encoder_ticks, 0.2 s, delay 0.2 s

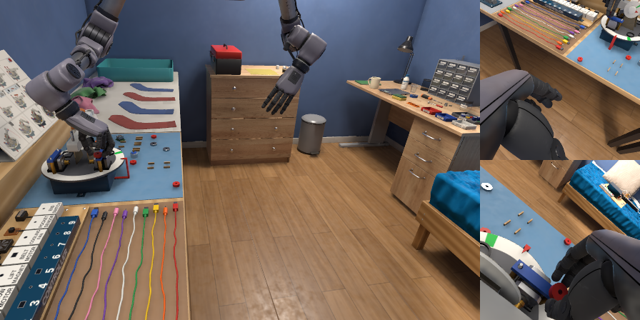R joints -5 31 88 64 -88 -98, 321 -387 142, -1 -7 -100, -8 99 -7, 23, tips 15 29 124, 22 67 125, 5 68 125, -11 40 64, -27 37 58. L joints -35 26 138 51 -86 0, 180 211 268, -53 -26 -81, -77 55 32, 96, tips 15 12 123, 26 -105 124, 5 -106 125, -16 -106 122, -40 -102 103. Torso joints 772. Base. Camera 1215 -127 568, -87 19 -46, 19 98 5
1996,2404,3051,2776,1041,935,23,15,29,124,22,67,125,5,68,125,-11,40,64,-27,37,58,1655,2339,3615,2629,1069,2047,96,15,12,123,26,-105,124,5,-106,125,-16,-106,122,-40,-102,103,772,0,0,2048

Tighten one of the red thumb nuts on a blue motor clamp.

2079,2344,2974,2678,879,744,20,15,28,124,22,61,125,5,69,125,-12,40,66,-27,37,60,1654,2339,3615,2630,1070,2047,96,15,12,123,26,-105,124,5,-106,125,-16,-106,122,-40,-102,103,772,0,0,2048
